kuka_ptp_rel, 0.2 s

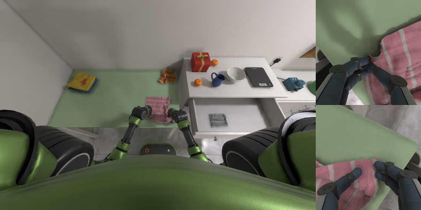R joints -17 -19 107 9 -49 165, 387 -115 798, 0 -1 -100, -88 -47 0, 24, tips 0 -21 146, 12 20 147, -12 20 147. L joints -20 -16 107 10 -52 164, 402 85 817, 0 0 -100, 84 -54 0, 0, tips 0 4 145, 12 -6 147, -12 -1 146. Torso joints 699. Base. Head 0 64. Camera 93 0 1683, 43 0 -90, 0 -100 0

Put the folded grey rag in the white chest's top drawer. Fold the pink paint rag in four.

R: PTP_REL {A1 0.12, A2 0.09, A3 -0.54, A4 0.17, A5 0.41, A6 -0.26}
R: GRIP(24.5)
